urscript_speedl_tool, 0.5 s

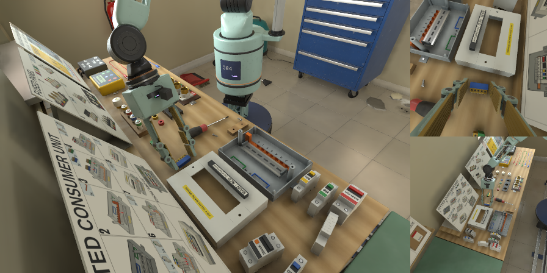R -125 504 470, 27 92 -28, -72 0 -69, 60. Base. Camera 534, -7 67 73, 100 10 0

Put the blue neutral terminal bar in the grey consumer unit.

speedl(in_tool([-0.021, -0.001, -0.007, 0.01, 0.85, 0.00]), a=5)
rq_move(169)
set_base([0.000, 0.000, 0.000])
